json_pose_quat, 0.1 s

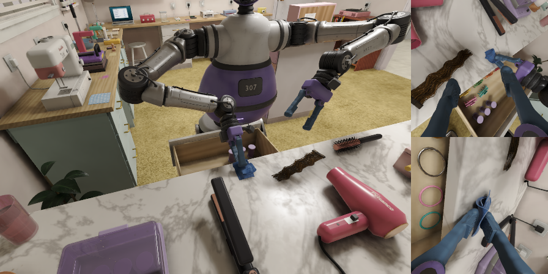R 509 -167 193, 79 5 -62, 62 3 79, 5. L 495 23 327, 34 -63 -70, -24 -77 58, 70. Camera 971 -383 694, -78 16 -61, 23 97 -3
{"right": {"position": [0.509, -0.167, 0.193], "rotation": [0.298, 0.618, 0.653, 0.321], "gripper": 0.005}, "left": {"position": [0.495, 0.023, 0.327], "rotation": [0.331, 0.920, -0.057, 0.204], "gripper": 0.070}}

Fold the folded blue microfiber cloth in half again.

{"right": {"position": [0.507, -0.167, 0.192], "gripper": 0.000}}
